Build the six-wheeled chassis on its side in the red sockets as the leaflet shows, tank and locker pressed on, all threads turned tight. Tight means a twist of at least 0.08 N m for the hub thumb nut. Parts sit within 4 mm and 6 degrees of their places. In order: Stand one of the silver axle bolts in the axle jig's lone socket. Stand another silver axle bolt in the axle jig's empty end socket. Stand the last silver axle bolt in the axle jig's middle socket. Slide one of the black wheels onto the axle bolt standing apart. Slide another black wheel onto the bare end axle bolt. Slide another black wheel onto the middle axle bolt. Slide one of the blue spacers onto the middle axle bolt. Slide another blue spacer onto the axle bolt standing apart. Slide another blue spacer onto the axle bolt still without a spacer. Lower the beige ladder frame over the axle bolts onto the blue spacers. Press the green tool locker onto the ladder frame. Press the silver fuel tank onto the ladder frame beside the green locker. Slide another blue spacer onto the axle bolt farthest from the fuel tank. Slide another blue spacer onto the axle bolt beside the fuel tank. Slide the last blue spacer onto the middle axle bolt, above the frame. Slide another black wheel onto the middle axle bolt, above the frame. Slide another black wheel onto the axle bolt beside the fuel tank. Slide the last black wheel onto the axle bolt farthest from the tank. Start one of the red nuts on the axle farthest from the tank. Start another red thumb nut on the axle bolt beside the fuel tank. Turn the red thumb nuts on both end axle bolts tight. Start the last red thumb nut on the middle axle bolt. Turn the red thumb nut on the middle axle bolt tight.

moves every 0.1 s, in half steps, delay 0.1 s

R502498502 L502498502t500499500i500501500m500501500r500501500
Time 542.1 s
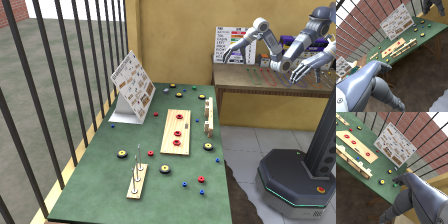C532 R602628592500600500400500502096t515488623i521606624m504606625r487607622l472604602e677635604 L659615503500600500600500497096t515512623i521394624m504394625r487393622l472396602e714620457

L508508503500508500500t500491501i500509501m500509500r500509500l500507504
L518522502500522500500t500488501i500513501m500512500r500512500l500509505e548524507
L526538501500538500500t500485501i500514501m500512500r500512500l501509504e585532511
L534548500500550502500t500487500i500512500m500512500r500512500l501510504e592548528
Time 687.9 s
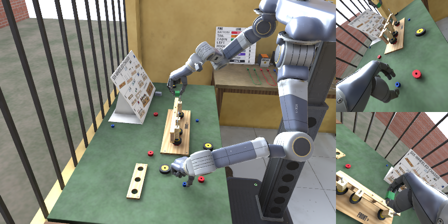C532 R515640514497600501400497508016t515529624i523560626m506561625r490543556l478542551e576620579 L521681416498600505541505409034t515478624i524429625m506429625r490460566l479461560e605625401

R495564473498502500500
R499568490e519518494
R502558498500500502500e518514502
R502536502
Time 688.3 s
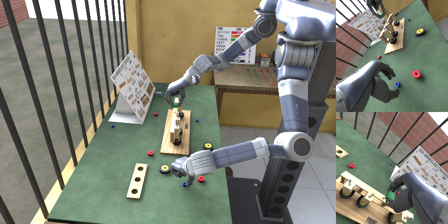C532 R513652509498600500401498510016t515529624i523560626m506561625r490543556l478542551e576623573 L522681416498600505541505409034t515478624i524429625m506429625r490460566l479461560e605625401

R502516502
hold
hold
hold
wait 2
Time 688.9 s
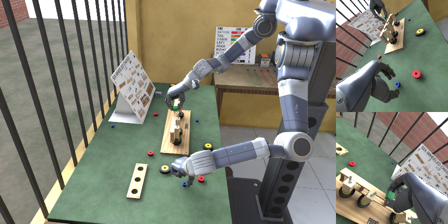C532 R513656509497600500401497510016t515529624i523560626m506561625r490543556l478542551e578624574 L522681416498600505541505409034t515478624i524429625m506429625r490460566l479461560e605625401

hold
R504500504
hold
R502498502
hold
R502500500500504500500
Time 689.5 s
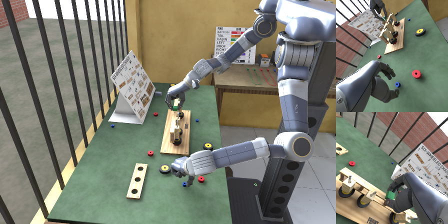C532 R513656509497600500401497510016t515529624i523560626m506561625r490543556l478542551e579624574 L522681416498600505541505409034t515478624i524429625m506429625r490460566l479461560e605625401

R502502500498510500500
R502500500496512500500
R502500500496508500500
R502502502498504500500
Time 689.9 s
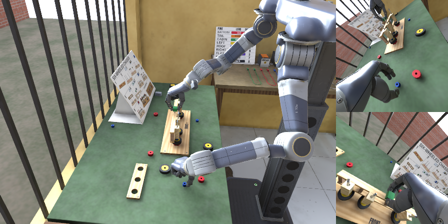C532 R513656509498600499401498516016t515529624i523560626m506561625r490543556l478542551e578625572 L522681416498600505541505409034t515478624i524429625m506429625r490460566l479461560e605625401

R502504502
R502508502
R502508502
R502506502
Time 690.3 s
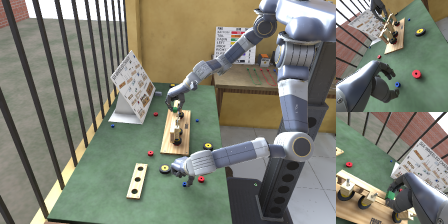C532 R513658509498600498402498518016t515529624i523560626m506561625r490543556l478542551e579625572 L522681416498600505541505409034t515478624i524429625m506429625r490460566l479461560e605625401

R502506502
hold
hold
R504502502
R504498502
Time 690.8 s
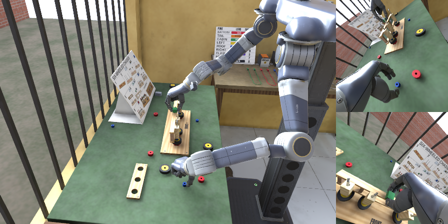C532 R513658509497600498402498518016t515529624i523560626m506561625r490543556l478542551e579625572 L522681416498600505541505409034t515478624i524429625m506429625r490460566l479461560e605625401

R504494502
R502490500m500492497r500501500
hold
R502496502
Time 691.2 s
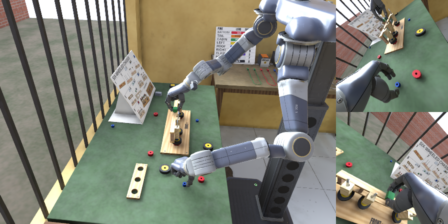C532 R513657509498600498402498518016t515529624i523560626m506561625r490543556l478542551e579625572 L522681416498600505541505409034t515478624i524429625m506429625r490460566l479461560e605625401

hold
R504498502
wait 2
R500498502498502500500
R498498502498504502500
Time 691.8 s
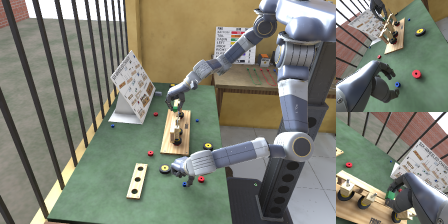C532 R513657509498600498402498518017t515529624i523560626m506562625r490543556l478542551e579625572 L522681416498600505541505409034t515478624i524429625m506429625r490460566l479461560e605625401

R500502502
R502508502
R502508502
R502508502
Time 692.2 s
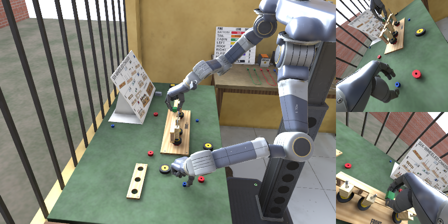C532 R513658509497600498402498519017t515529624i523560626m506562625r490543556l478542551e579625572 L522681416498600505541505409034t515478624i524429625m506429625r490460566l479461560e605625401

hold
R504502500
hold
hold
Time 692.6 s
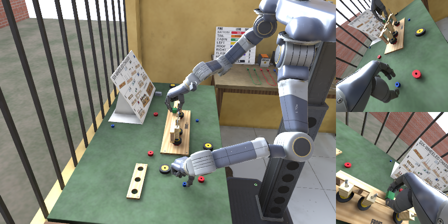C532 R513659509497600498402498519017t515529624i523560626m506562625r490543556l478542551e580626572 L522681416498600505541505409034t515478624i524429625m506429625r490460566l479461560e605625401

hold
hold
R502504502
R502508502
R502508502
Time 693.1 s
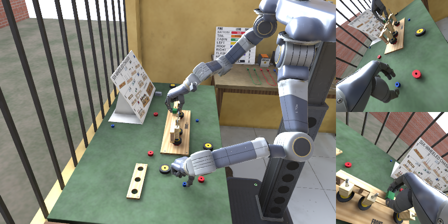C532 R513660509497600498402498519017t515529624i523560626m506562625r490543556l478542551e580626572 L522681416498600505541505409034t515478624i524429625m506429625r490460566l479461560e605625401

R502506502
R502508502
hold
hold
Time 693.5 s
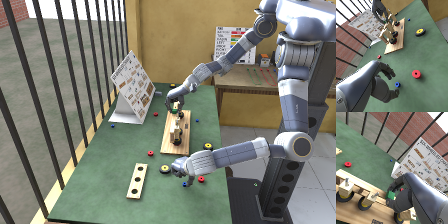C532 R513660509497600497402497519016t515530624i523560626m506562625r490543556l478542551e581626572 L522681416498600505541505409034t515478624i524429625m506429625r490460566l479461560e605625401

hold
Rt502518495i499490497m499493498 L502476502
R504504500t501506499i500496499m500498499 L502448502
R504502500t500499500i500501500m500501500 L502420500
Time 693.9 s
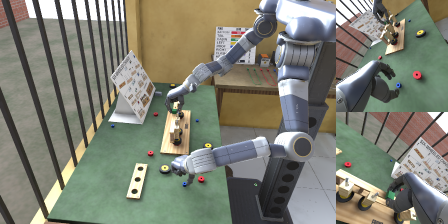C532 R513660509497600497402497519017t515529624i524560626m506562625r490543556l478542551e581626572 L522678416498600505541505409034t515478624i524429625m506429625r490460566l479461560e605625400

R504498502t500498500i499502500m500502500 L502400500e499474472
R502478502t500497500i499503500m500503500e488488503 L502398502e495470467
R502454502t500496500i500504500m500504500e478482504 L502408502
R502432500498500500500t500489500i500513500m500511500r500498503l501498502e470478501 L502432502
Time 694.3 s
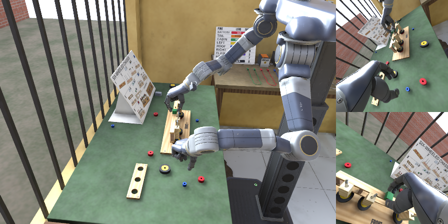C532 R513657509497600498402498519023t515526624i523563626m506565625r490543556l478542551e579625572 L522657416498600505541505409034t515478624i524429625m506429625r490460566l479461560e605620395

R502422502t500491500i500513500m500511500l500499503 L502456502
R502436502i500509499r500498507l500498505 L502478502
R502458502r500500504l500500504
R504478500r500500503l500500502
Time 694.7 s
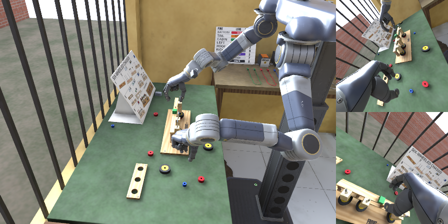C532 R513643509497600497402498519044t514517624i523576625m506576625r490541561l478540555e573621572 L522649416498600505541505409034t515478624i524429625m506429625r490460566l479461560e604617392

Rr500500502l500500502
R502500502r500500502
Rr500500502
Rr500500502l501500501
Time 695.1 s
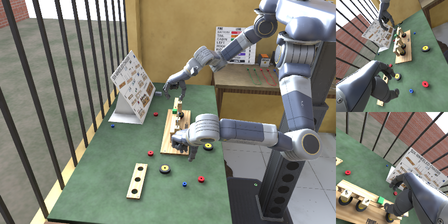C532 R513641509497600497402498519045t515516624i523577625m506577625r490541564l478540558e572620571 L522649416498600505541505409034t515478624i524429625m506429625r490460566l479461560e604617392

hold
Rr500499501l501500501 B504500500
B514500500
Rl500499501 B526500499
B535500499
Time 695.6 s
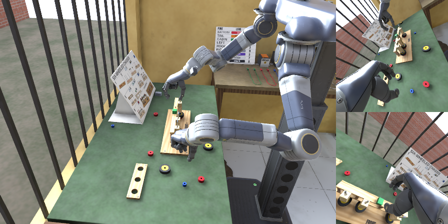C532 R511641509497600497402497519045t515516624i523577625m506577625r490540566l479540559e570620572 L520648416497600505541506409034t515478624i524429625m506429625r490460566l479461560e601617392

L492502503 B538500499
B535500499
B524500499
B510500500
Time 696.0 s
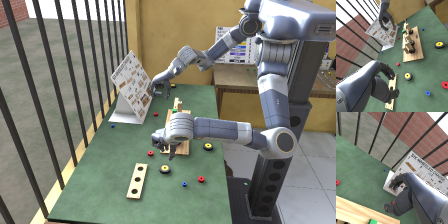C532 R493642511498600497402498520045t515516624i523577625m506577625r490540566l479539560e554620574 L502649419498600505541505409034t515478624i524429625m506429625r490460566l479461560e585617394

hold
hold
hold
hold
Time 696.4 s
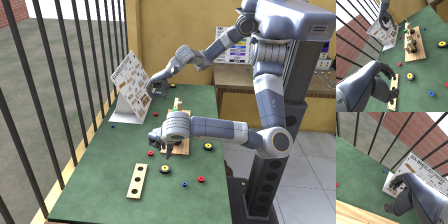C532 R493641511497600497402497520045t515516624i523577625m506577625r490540566l479539560e552620574 L502648419497600505541505409034t515478624i524429625m506429625r490460566l479461560e584617394

hold
hold
hold
hold
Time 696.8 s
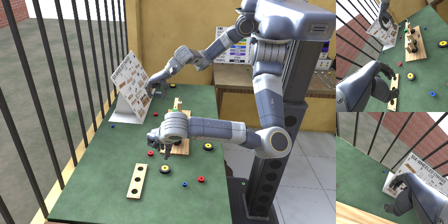C532 R491642512497600497402498520045t515516624i523577625m506577625r490540566l479539560e552620574 L500649419498600505541505409034t515478624i524429625m506429625r490460566l479461560e583617394

hold
hold
R500508502e498508500 L500508502e496506500
R500520502e498520500 L500520502e498520500
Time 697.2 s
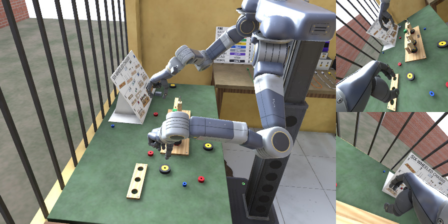C532 R492641511497600497402498520045t515516624i523577625m506577625r490540566l479539560e552620574 L501649419498600505541505409034t515478624i524429625m506429625r490460566l479461560e583617394

R502534502e500534500 L502532502e498534500
R504544502e502542500 L504542502e500542502
R504550502e504546500 L504550500e500544504
R502544502e502542500 L502544500e498542502
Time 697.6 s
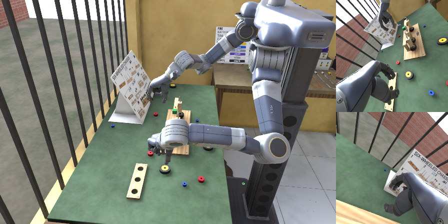C532 R492649511497600497402498520045t515516624i523577625m506577625r490540566l479539560e552627574 L501656419498600505541505409034t515478624i524429625m506429625r490460566l479461560e583624394

R502540500e500540500 L502540502e498540500
R502538500e498540500 L502538502e498540500
R502538502e500540500 L502538502e498540500
R502536502e498538500 L502536502e498538500
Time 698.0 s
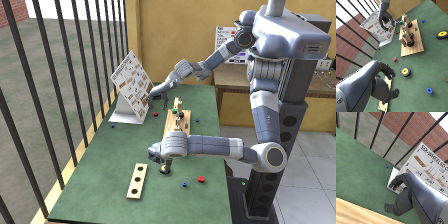C532 R492659511497600497402498520045t515516624i523577625m506577625r490540566l479539560e553636574 L500666419498600505541505409034t515478624i524429625m506429625r490460566l479461560e583634395

R502536502e498538500 L504536502e498538498
R502538502e500540500 L504538502e498540500
R502536500e498538498 L502536502e498538500
R502526500e494534499 L502526502e496534496
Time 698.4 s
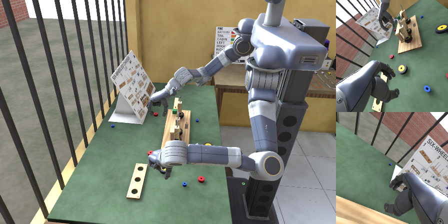C532 R492668512497600497402498520045t515516624i523577625m506577625r490540566l479539560e553645574 L501675419498600505541505409034t515478624i524429625m506429625r490460566l479461560e583643395

R502512502e494520499 Le496520496
L502500500
hold
hold
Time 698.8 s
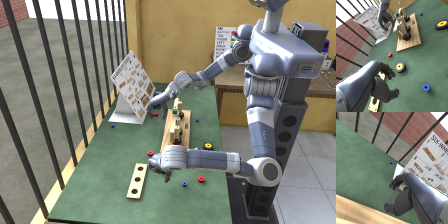C532 R492671511497600497402498520045t515516624i523577625m506577625r490540566l479539560e552650574 L501679419498600505541505409034t515478624i524429625m506429625r490460566l479461560e583647394

hold
R501500526500512500500 L526496499500508500500
R502502559500526500500 L555494496500518500500
R501502589500542500500 L583492492500528500500
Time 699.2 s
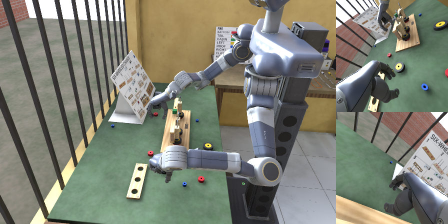C532 R492671514497600497403498523045t515516624i523577625m506577625r490540566l479539560e553650574 L503679418498600505538505408034t515478624i524429625m506429625r490460566l479461560e584647394

R500502613502554500500e526510525 L595492492500534500500e550500501
R499504625502560498500e523506527 L571508493500526500500
R499506629502560498500e524506523 L537526496500514498500
R497506628502560498500e520506520 L514522499500506498500
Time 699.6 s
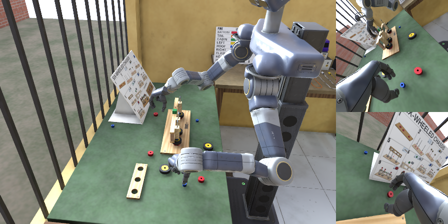C532 R492672537497600499419498558045t515516624i523577625m506577625r490540566l479539560e559653579 L520678416498600505518505402034t515478624i524429625m506429625r490460566l479461560e594648395

R497506626502562498500e514502518 L504510500
R499504627502562498500e508496517
R501504629502560500500e504492519
R499504629502560498500e498488518
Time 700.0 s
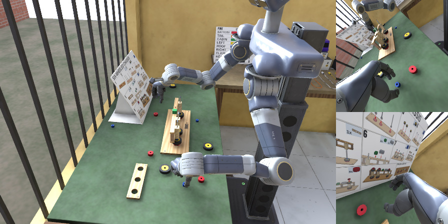C532 R491673565498600501454498589045t515516624i523577625m506577625r490540566l479539560e563654584 L521682416499600505516505401034t515478624i524429625m506429625r490460566l479461560e595649396

R499504627502560498500e488484517
R500504621502558498500e484480518
R499506610500554500500e482478516
R500518574500536500500
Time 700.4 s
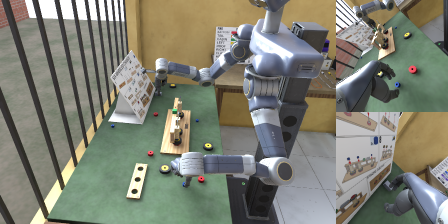C532 R491675593500600502499498600045t515516624i523577625m506577625r490540566l479539560e561651588 L521682416499600505516505401034t515478624i524429625m506429625r490460566l479461560e595649396

R502530536502518500500
R501524514
R502510502
hold
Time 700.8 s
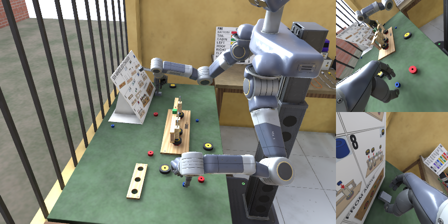C532 R490680604501600502517498598045t515516624i523577625m506577625r490540566l479539560e560649588 L521682416499600505516505401034t515478624i524429625m506429625r490460566l479461560e595649396

R502500500500500500500
hold
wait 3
R502500498
R500500498
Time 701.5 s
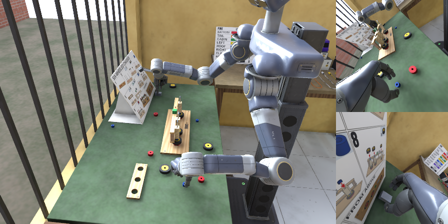C532 R490680604501600503517497598045t515516624i523577625m506577625r490540566l479539560e560649588 L521682416499600505516505401034t515478624i524429625m506429625r490460566l479461560e595649396

hold
hold
hold
R502510500t500505500i500496500m500495500
R502522502
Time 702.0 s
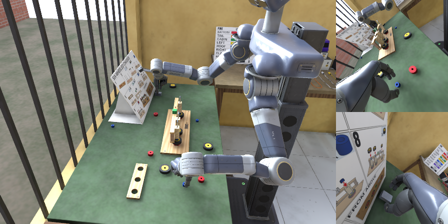C532 R490680604501600503517497598045t515516624i523577625m506577625r490540566l479539560e560649588 L521682416499600505516505401034t515478624i524429625m506429625r490460566l479461560e595649396

R502526500t500505500i500496500m500495500
R502524500t500504500i500496500m500495500
R502514500t500504500i500496500m500495500
R502506500t500504500i500496500m500495500
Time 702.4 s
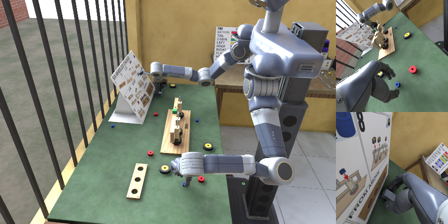C532 R490685604501600503517497598034t515522624i523572625m506570625r490540566l479539560e561651587 L521682416499600505516505401034t515478624i524429625m506429625r490460566l479461560e595649396

Rt500504500i500496500m500495500
Rt500504500i500496500m500495500
Rt500505500i500496500m500495500
Rt500505500i500496500m500495500
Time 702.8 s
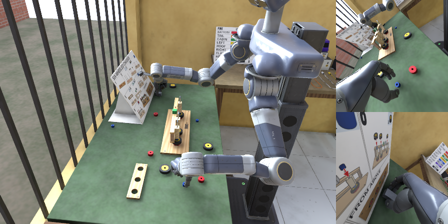C532 R490686604501600503517497598023t515527624i523566625m506564625r490540566l479539560e561651587 L521682416499600505516505401034t515478624i524429625m506429625r490460566l479461560e595649396

Rt500500499i500496500m500499500
Rt500499499i500498500
Rt501510497i500498499m500495497r500500499l500500499
Rt502520495i499495498m500491496r500500497l501500497
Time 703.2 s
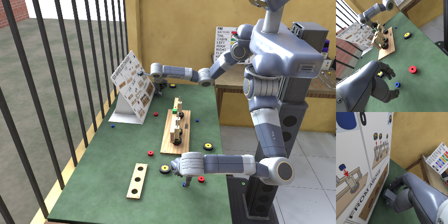C532 R490686604501600503517497598020t515527624i523563625m506562626r490540566l479539560e561651587 L521682416499600505516505401034t515478624i524429625m506429625r490460566l479461560e595649396

Rt502526492i499491497m500488495
Rt502523493r500500497l501501497
Ri499490497r500500497l501501497
Rr500500497
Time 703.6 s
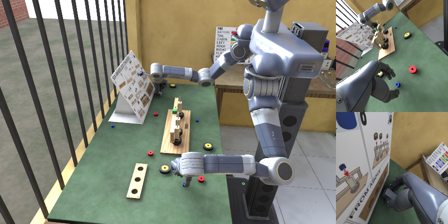C532 R490686604501600503517497598017t516531624i524563625m507562626r490540563l479539557e561651587 L521682416499600505516505401034t515478624i524429625m506429625r490460566l479461560e595649396

Rr500500497l500500498
hold
Rr500501497l500500498e498482522
R500498500e496466542
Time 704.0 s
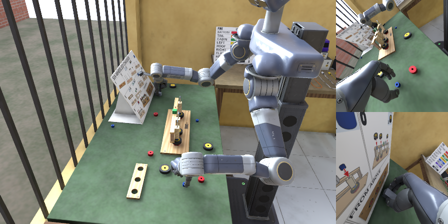C532 R490686604501600502517497599017t516531624i524563625m507562626r490540559l479540554e561651587 L521682416499600505516505401034t515478624i524429625m506429625r490460566l479461560e595649396

Re493460546
Rr499501499l500501499e494458544
Re492456541
Re490452539
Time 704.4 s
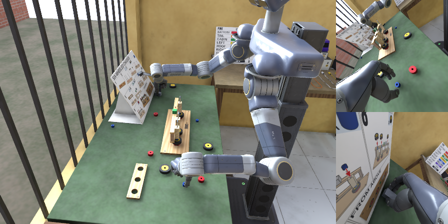C532 R490686604501600503517497598017t516531624i524563625m507562626r490541557l479540552e560643596 L521682416499600505516505401034t515478624i524429625m506429625r490460566l479461560e595649396

Rr500501499l500501499e488448535
Re487444531
Re483440526
Re482438522
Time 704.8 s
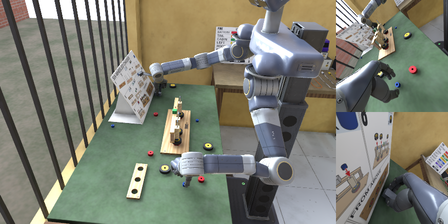C532 R490686604501600503517497598017t516531624i524563625m507562626r490542556l478542551e558632604 L521682416499600505516505401034t515478624i524429625m506429625r490460566l479461560e595649396

Re480438518
Re479436512
Re483448506
hold
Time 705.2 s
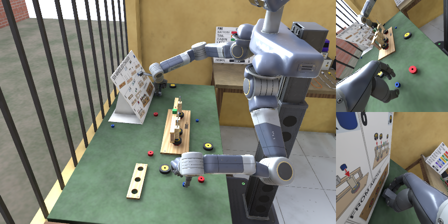C532 R490686604501600503517497598017t516531624i524563625m507562626r490542556l478542551e553618608 L521681416499600505516505401034t515478624i524429625m506429625r490460566l479461560e595649396

hold
hold
R505478492500494500500
R508458479500488500500
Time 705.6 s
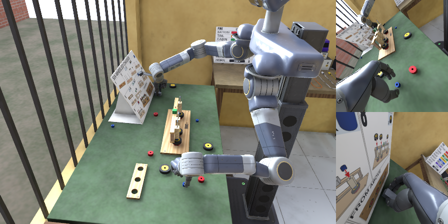C532 R490686604501600503517497599017t516531624i524563625m507562626r490542556l478542551e553615609 L521682416499600505516505401034t515478624i524429625m506429625r490460566l479461560e595649396

R518450446500468500500e509472515
R529450411500448500500e507464515
R533450393500440500500e501468508
R535450391500438500500e496472502
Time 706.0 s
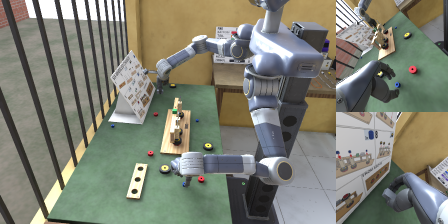C532 R495675589500600503487497599017t516531624i524563625m507562626r490542556l478542551e554609612 L521682416499600505516505401034t515478624i524429625m506429625r490460566l479461560e595649396

R535450391500438500500e488468497
R535450391498438500500e483470490
R534450389498438500500e476472481
R534450389500438500500e470470477
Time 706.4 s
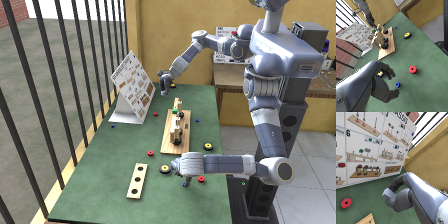C532 R502664564498600502443497582017t516531624i524563625m507562626r490542556l478542551e552602611 L521682416499600505516505401034t515478624i524429625m506429625r490460566l479461560e595649396

R533450391500436500500e470472475
R535450391498436498500e469474471
R535450391498438498500e467472464
R533454395500440500500e466476462
